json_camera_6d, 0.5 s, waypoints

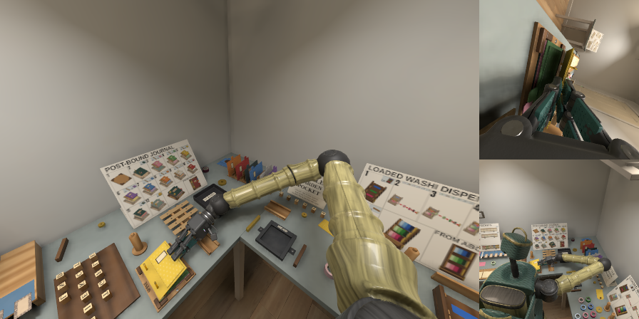R -230 335 573, -62 62 -47, -20 -71 -68, 4. Base. Head -29 30. Camera 632, 0 -87 -50
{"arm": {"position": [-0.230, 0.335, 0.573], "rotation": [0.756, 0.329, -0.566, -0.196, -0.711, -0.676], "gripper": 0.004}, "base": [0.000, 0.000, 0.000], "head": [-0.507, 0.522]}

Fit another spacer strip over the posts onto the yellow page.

{"arm": {"position": [-0.230, 0.334, 0.574], "rotation": [0.756, 0.330, -0.566, -0.195, -0.711, -0.675], "gripper": 0.032}, "base": [0.000, 0.000, 0.000], "head": [-0.506, 0.522]}
